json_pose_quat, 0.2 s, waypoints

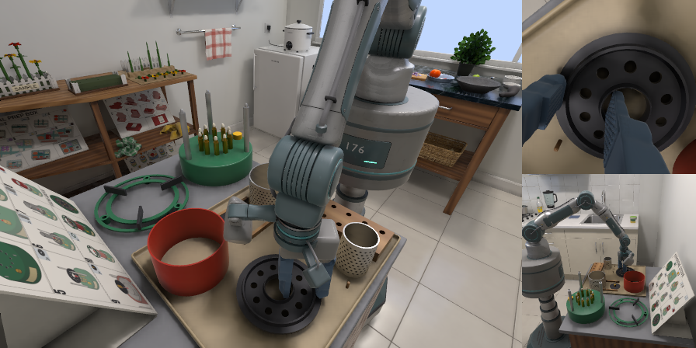R 643 -47 26, 0 0 -100, 41 -91 0, 46. Base. Camera 917 19 454, -75 -35 -56, -43 90 2
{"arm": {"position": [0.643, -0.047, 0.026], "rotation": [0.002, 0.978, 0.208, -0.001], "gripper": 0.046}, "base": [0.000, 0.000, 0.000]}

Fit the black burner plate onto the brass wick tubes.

{"arm": {"position": [0.644, -0.047, 0.031], "gripper": 0.039}}
